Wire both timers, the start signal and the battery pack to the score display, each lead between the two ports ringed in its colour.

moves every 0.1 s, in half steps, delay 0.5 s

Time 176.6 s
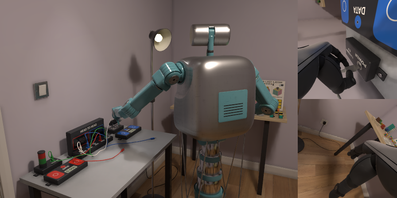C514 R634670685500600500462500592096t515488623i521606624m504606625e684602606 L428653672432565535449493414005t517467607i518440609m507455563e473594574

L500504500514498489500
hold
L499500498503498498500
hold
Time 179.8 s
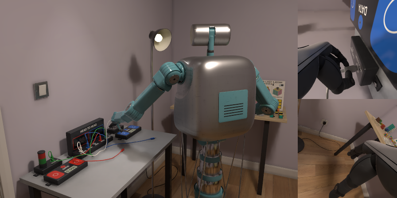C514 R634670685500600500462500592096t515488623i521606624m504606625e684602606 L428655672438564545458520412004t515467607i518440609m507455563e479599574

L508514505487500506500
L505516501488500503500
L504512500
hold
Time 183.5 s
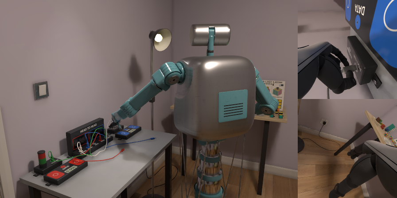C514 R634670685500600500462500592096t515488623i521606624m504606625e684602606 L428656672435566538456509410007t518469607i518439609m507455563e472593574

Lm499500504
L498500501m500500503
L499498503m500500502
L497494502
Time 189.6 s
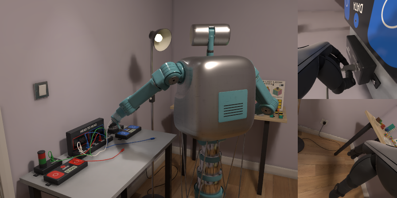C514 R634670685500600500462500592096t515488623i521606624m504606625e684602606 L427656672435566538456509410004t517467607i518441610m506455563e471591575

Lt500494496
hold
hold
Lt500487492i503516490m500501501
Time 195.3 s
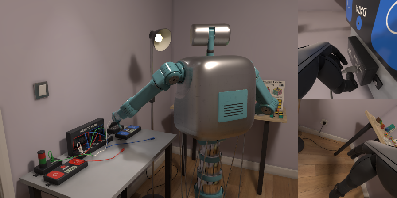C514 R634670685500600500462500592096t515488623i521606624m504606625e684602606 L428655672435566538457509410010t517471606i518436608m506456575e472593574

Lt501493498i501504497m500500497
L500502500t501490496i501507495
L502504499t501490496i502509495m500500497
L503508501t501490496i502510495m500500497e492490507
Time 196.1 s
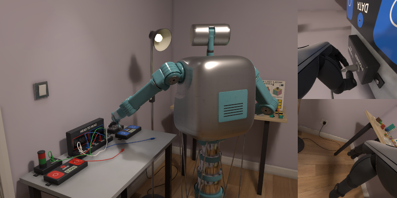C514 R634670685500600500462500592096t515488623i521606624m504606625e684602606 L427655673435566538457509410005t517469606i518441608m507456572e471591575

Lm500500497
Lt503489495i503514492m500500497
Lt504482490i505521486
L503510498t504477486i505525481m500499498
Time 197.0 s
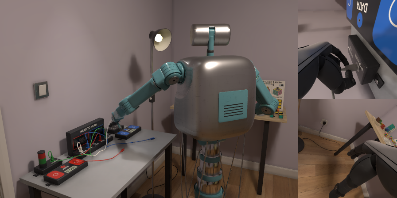C514 R634670685500600500462500592096t515488623i521606624m504606625e684602606 L427655673435565538457509410004t516467606i519440609m507456564e470590575

L505522497502500496500e494484517
L505522497e500494512
Le504500507
hold
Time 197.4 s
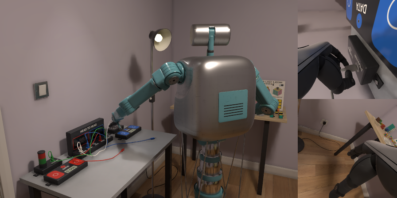C514 R634670685500600500462500592096t515488623i521606624m504606625e684602606 L428655673435565539456510411004t516467606i518440609m507455563e469588576

hold
L506514499496500500500t505478486i506525481m500500499
L505508501494500501500t505481489i505522485
L510502505496502500500t504484491i504520487e515528486
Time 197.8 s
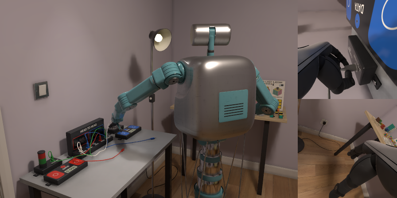C514 R635670685500600500462500592096t515488623i521606624m504606625e684602606 L428656672435564541457513411004t515467606i518440609m507455563e467585578

L507498503496500500500t504485492i504518488e523536484
L503500501t503486492i503517489e518526491
Lt503487493i503516490
L503500501t502488493
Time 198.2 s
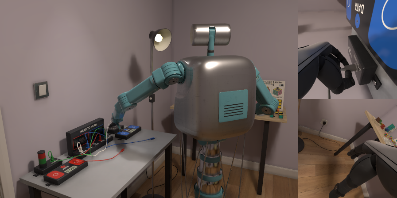C514 R634670685500600500462500592096t515488623i521606624m504606625e684602606 L428656672435565540457512411004t516467606i518440609m507455563e468586577

Li502515491
Lt502489494
Lt502491496i503511494
L501502502t501497498i501504498
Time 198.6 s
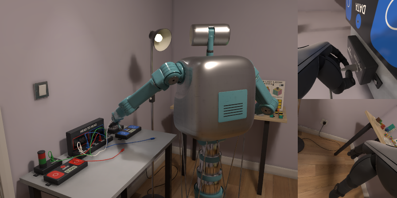C514 R634670685500600500462500592096t515488623i521606624m504606625e684602606 L428655672435566538457509410004t517467606i519441610m507455562e471591575

L500506500t499500500i499500500
Lt499501500i498499500
Lt500503500i499498500
Lt501503501i500498500
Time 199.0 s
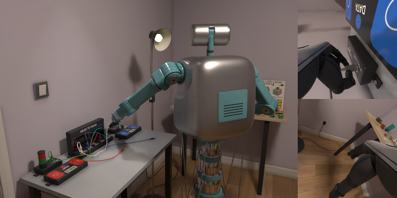C514 R634670685500600500462500592096t515488623i521606624m504606625e684602606 L428655672435565538457509410004t517467607i519441610m507455562e471591574

Lt500506500i499494499m500501502
Lt501504500m500501506
Lt501501499i500497498
L503500501t501497500i500501499m500500506
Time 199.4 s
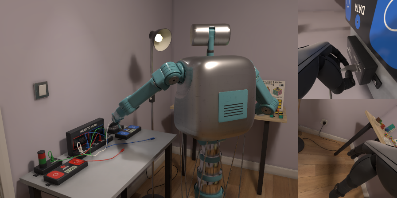C514 R634670685500600500462500592096t515488623i521606624m504606625e684602606 L428656672435566538457509410007t516469607i518439610m507455562e470590575

L514496503500502500500m500500506
L519488496499500498500
L525478480498494485500m500500503
L535470469497488472500t501498499
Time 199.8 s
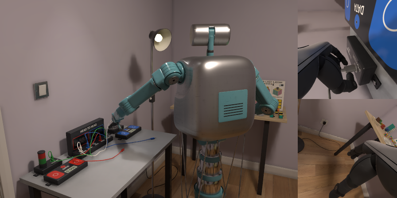C514 R634670685500600500462500592096t515488623i521606624m504606625e684602606 L428656672435566538457509410014t517473607i517433609m507456567e470590575

L545468466498486466500e526534450
L553470464498486466500
L556474462497486464500t500501500
L559478462497486464500
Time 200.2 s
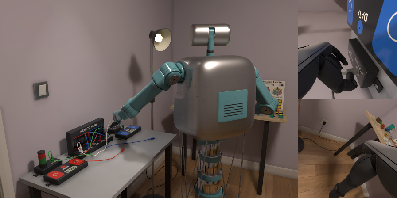C514 R634670685500600500462500592096t515488623i521606624m504606625e684602606 L432654671438569537458511410010t517471607i517435608m507456573e474596570

L561482461497486464500
L561486461497486464500
L561490461496486463500
L561492461496486463500
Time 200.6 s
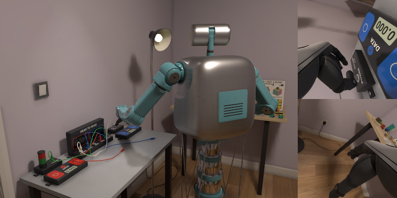C514 R634670685500600500462500592096t515488623i521606624m504606625e684602606 L444648663454584530471518406009t518470606i517435608m507456574e479603559

L560494459499486463500
L561498458499486463500
L561502458497488464500
L561504461497488464500
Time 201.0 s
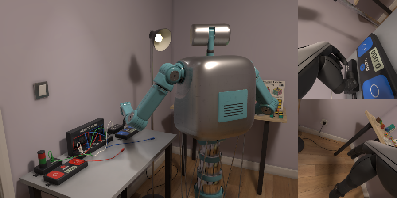C514 R634670685500600500462500592096t515488623i521606624m504606625e684602606 L458645654476594524487522403010t518471606i517435608m507456574e484606550

L560508459497486464500e540514466
L561510458497486464500e544512464
L561516458497488464500e543508463
L560520459497488464500e544506464
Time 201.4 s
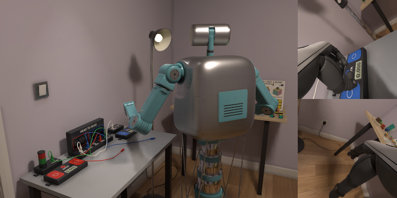C514 R634670685500600500462500592096t515488623i521606624m504606625e684602606 L472644645500598522503522402010t518471606i517435608m507456574e489608542

L555528460496486463500
L553534464496486463500
L541540471497486464500
L527542479498488466500
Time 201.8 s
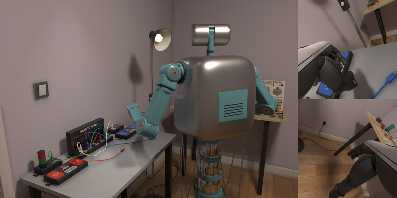C514 R634670685500600500462500592096t515488623i521606624m504606625e684602606 L486646636524595521518517403010t518471606i517435608m507456574e499611534

L512534488499490471500
L502522496498492478500
L500512500499496487500
L500504500500498496500
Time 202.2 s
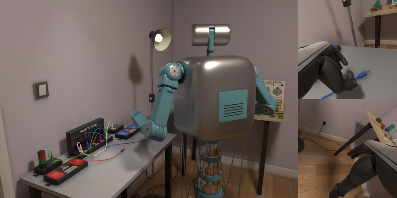C514 R634670685500600500462500592096t515488623i521606624m504606625e684602606 L498653628547586523532508406010t518471606i517435608m507456574e508611527

L500500500
hold
L502502503
L506512522
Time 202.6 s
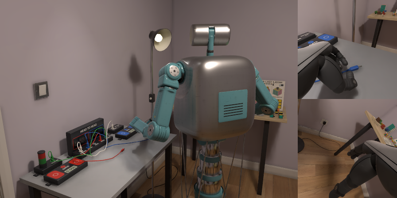C514 R634670685500600500462500592096t515488623i521606624m504606625e684602606 L500658627559576525538501408010t518471606i517435608m507456574e509612527

L512524539498502501500
L513530537
L508532525
L504528511
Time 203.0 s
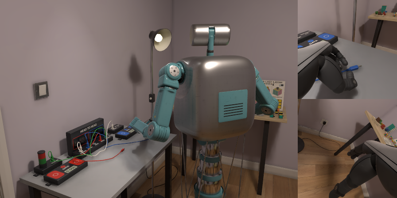C514 R634670685500600500462500592096t515488623i521606624m504606625e684602606 L501658627559576525539500408010t518471606i517435608m507456574e509612527

L502522503
L500512500
hold
hold
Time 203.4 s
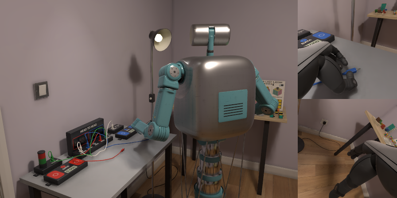C514 R634670685500600500462500592096t515488623i521606624m504606625e684602606 L503664634559577524538500407010t518471606i517435608m507456574e510614535

Lt500497500i501503500
Lt500495500i501505500
Li501505500
Li500505500
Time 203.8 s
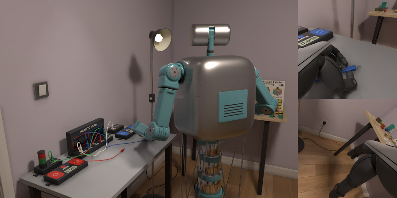C514 R634670685500600500462500592096t515488623i521606624m504606625e684602606 L503667634559577524538500407010t518471606i517435608m507456574e510615536

Li500505500
Lt500499500i501505500
Lt500498498i501504497
L500502500t502488492i503512491m500500498
Lt503479486i504519485m500500497
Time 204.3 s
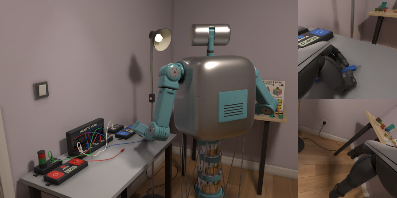C514 R634670685500600500462500592096t515488623i521606624m504606625e684602606 L503667634559577524538500407003t518466606i518440608m507456574e510615536

L500500500t503477485i505521484m500500497
Lt503475484i506523483m500500497
Lm500500497
Lm500500497
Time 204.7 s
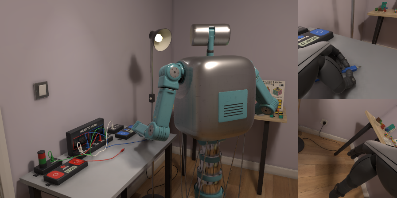C514 R634670685500600500462500592096t515488623i521606624m504606625e684602606 L503667634559577524538500407001t518466606i518443608m507456573e510615536

Li506523482m500500497
hold
L500500500t503475482m500500497
L500494500
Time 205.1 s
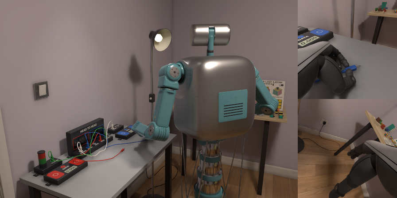C514 R634670685500600500462500592096t515488623i521606624m504606625e684602606 L503667634559577524538500407001t519466606i518443608m507456569e510615536

L498482501499500503500
L496462505498504515500t502475482m500499498
L493448509496510528500
L487442513497512534500e489498504
L480442517497512534500e487500513
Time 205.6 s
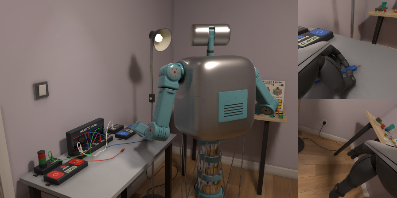C514 R634670685500600500462500592096t515488623i521606624m504606625e684602606 L503667634559577524538500407001t519465607i518443608m507456565e510615536

L475446520497512534500
L472450524496512535500
L467456527496510535500
L463460527497510534500
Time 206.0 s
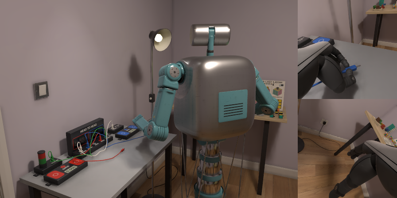C514 R634670685500600500462500592096t515488623i521606624m504606625e684602606 L501657636546587519532504405001t519465607i518443608m507455563e508614535

L461464528497512534500
L461468528496512535500
L458472530496512535500
L456478531497512534500
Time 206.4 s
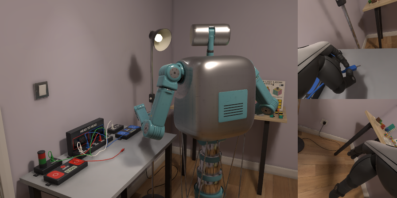C514 R634670685500600500462500592096t515488623i521606624m504606625e684602606 L494646640523596514522509403001t519465607i518443609m507455563e502614541

L456482531497510534500
L454486532496510535500
L454490532496512535500
L454494532497512534500
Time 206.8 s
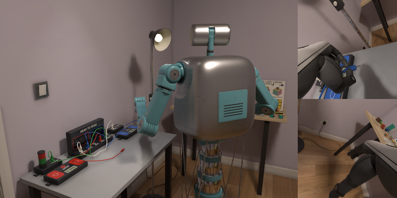C514 R634670685500600500462500592096t515488623i521606624m504606625e684602606 L484640646498599510511510401001t519465607i518443609m507455563e494612549

L451502532497510534500
L451508532497510534500
L455516530497512534500
L456524529497512537500
